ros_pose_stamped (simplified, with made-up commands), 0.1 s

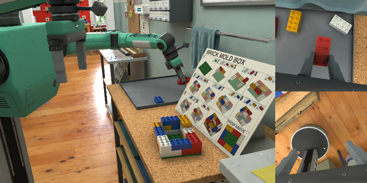R 382 -240 307, 0 0 -100, 0 -100 0, 110. L 642 430 88, 38 13 -92, 32 -95 -1, 30. Base. Camera 650 -786 451, -18 92 -33, 98 18 -5
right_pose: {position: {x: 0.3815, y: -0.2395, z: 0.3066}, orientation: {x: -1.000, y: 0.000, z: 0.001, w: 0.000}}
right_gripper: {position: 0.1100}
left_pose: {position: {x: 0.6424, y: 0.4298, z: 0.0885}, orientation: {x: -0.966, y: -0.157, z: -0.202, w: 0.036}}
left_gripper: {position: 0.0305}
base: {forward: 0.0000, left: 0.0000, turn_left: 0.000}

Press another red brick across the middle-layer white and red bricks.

right_pose: {position: {x: 0.3816, y: -0.2396, z: 0.3066}, orientation: {x: -1.000, y: 0.000, z: 0.001, w: 0.000}}
left_pose: {position: {x: 0.6097, y: 0.3838, z: 0.0945}, orientation: {x: -0.977, y: -0.077, z: -0.200, w: 0.017}}
left_gripper: {position: 0.0210}
